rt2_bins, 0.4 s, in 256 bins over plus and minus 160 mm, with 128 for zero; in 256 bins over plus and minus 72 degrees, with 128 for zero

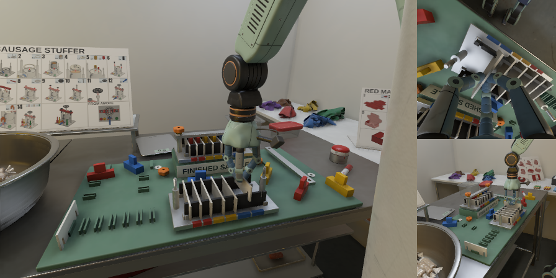R 339 10 952, -1 -3 -100, 10 99 -3, 2, tips 0 -12 147, 6 4 146, -7 3 146. Base. Camera -62 267 1225, 86 -36 -35, -38 -92 2

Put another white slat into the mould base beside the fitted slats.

0 127 128 121 128 128 128 255 128 128 128 128 128 128 128 128 128 128 128 128
